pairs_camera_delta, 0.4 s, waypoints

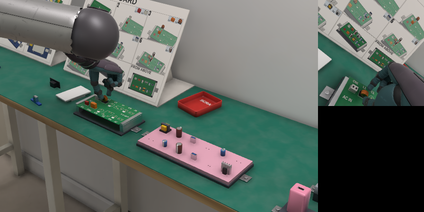R -156 -36 1456, 1 87 49, 68 -36 64, 6, tips 15 32 124, 15 62 126, 6 43 74, -10 40 66, -21 39 59. Camera 726, 0 -88 -48

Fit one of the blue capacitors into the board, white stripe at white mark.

position x=+111 y=+32 z=-81 rotation rx=-0.1 ry=+24.6 rz=+13.6 grip=+3 thumb thumb_x=+0 thumb_y=-2 thumb_z=+0 index index_x=+0 index_y=+2 index_z=+0 middle middle_x=+0 middle_y=+0 middle_z=+0 ring ring_x=+0 ring_y=+0 ring_z=+0 little little_x=+1 little_y=+0 little_z=+0
